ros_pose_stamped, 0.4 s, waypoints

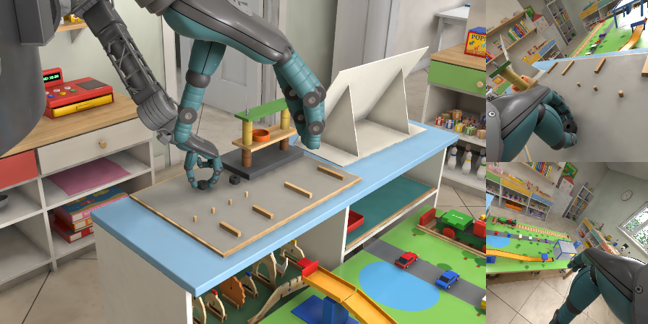R 388 -361 485, 0 0 -100, 100 0 0, 96, tips 15 -12 123, 21 106 124, 4 106 125, -13 107 122. L 345 383 28, -1 0 -100, -98 -18 0, 25, tips 15 -25 125, 24 -64 126, 6 -65 126, -10 -40 66. Base. Camera 351 -829 682, 7 89 -44, 100 -7 1
right_pose: {position: {x: 0.3878, y: -0.3613, z: 0.4848}, orientation: {x: -0.707, y: -0.707, z: 0.000, w: 0.000}}
right_gripper: {position: 0.0960}
right_thumb: {thumb_x: 0.0149, thumb_y: -0.0120, thumb_z: 0.1231}
right_index: {index_x: 0.0211, index_y: 0.1056, index_z: 0.1242}
right_middle: {middle_x: 0.0040, middle_y: 0.1063, middle_z: 0.1253}
right_ring: {ring_x: -0.0125, ring_y: 0.1067, ring_z: 0.1216}
left_pose: {position: {x: 0.3447, y: 0.3830, z: 0.0278}, orientation: {x: 0.768, y: -0.640, z: -0.002, w: 0.001}}
left_gripper: {position: 0.0246}
left_thumb: {thumb_x: 0.0148, thumb_y: -0.0246, thumb_z: 0.1246}
left_index: {index_x: 0.0239, index_y: -0.0636, index_z: 0.1256}
left_middle: {middle_x: 0.0064, middle_y: -0.0648, middle_z: 0.1257}
left_ring: {ring_x: -0.0097, ring_y: -0.0401, ring_z: 0.0665}
base: {forward: 0.0000, left: 0.0000, turn_left: 0.000}

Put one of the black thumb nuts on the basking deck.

right_pose: {position: {x: 0.3876, y: -0.3612, z: 0.4850}, orientation: {x: -0.707, y: -0.707, z: 0.000, w: 0.000}}
left_pose: {position: {x: 0.3475, y: 0.3960, z: 0.0491}, orientation: {x: 0.782, y: -0.623, z: -0.003, w: 0.002}}
left_gripper: {position: 0.0074}
left_thumb: {thumb_x: 0.0159, thumb_y: -0.0378, thumb_z: 0.1216}
left_index: {index_x: 0.0229, index_y: -0.0596, index_z: 0.1246}
left_middle: {middle_x: 0.0064, middle_y: -0.0582, middle_z: 0.1236}
left_ring: {ring_x: -0.0097, ring_y: -0.0401, ring_z: 0.0617}
